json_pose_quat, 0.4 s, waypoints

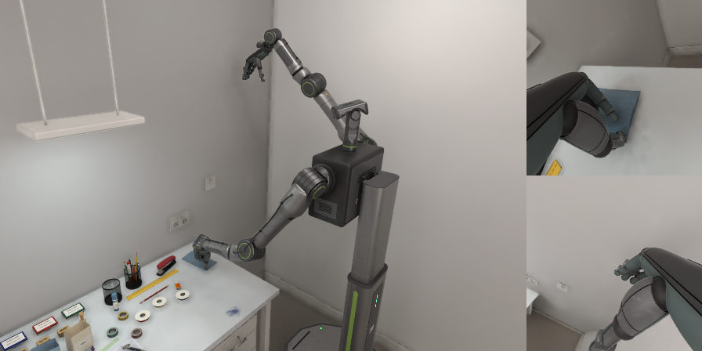R 709 -64 1771, 1 0 -100, 100 0 1, 114, tips 18 -13 147, 25 124 148, 5 125 149, -15 125 145, -33 123 122. L 686 342 759, 0 0 -100, -77 63 0, 8, tips 18 -37 148, 18 -73 149, 8 -52 88, -12 -48 79, -25 -47 71. Camera -611 1406 1950, 60 -72 -36, -76 -65 3
{"right": {"position": [0.709, -0.064, 1.771], "rotation": [0.003, 0.707, 0.707, 0.001], "gripper": 0.114, "thumb": [0.018, -0.013, 0.147], "index": [0.025, 0.124, 0.148], "middle": [0.005, 0.125, 0.149], "ring": [-0.015, 0.125, 0.145], "little": [-0.033, 0.123, 0.122]}, "left": {"position": [0.686, 0.342, 0.759], "rotation": [0.000, 0.428, -0.904, 0.000], "gripper": 0.008, "thumb": [0.018, -0.037, 0.148], "index": [0.018, -0.073, 0.149], "middle": [0.008, -0.052, 0.088], "ring": [-0.012, -0.048, 0.079], "little": [-0.025, -0.047, 0.071]}}

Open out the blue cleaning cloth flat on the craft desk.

{"right": {"position": [0.708, -0.064, 1.771]}, "left": {"position": [0.685, 0.343, 0.754], "rotation": [-0.001, 0.428, -0.904, -0.001], "gripper": 0.009, "index": [0.019, -0.075, 0.149], "middle": [0.007, -0.052, 0.088], "ring": [-0.012, -0.048, 0.078]}}
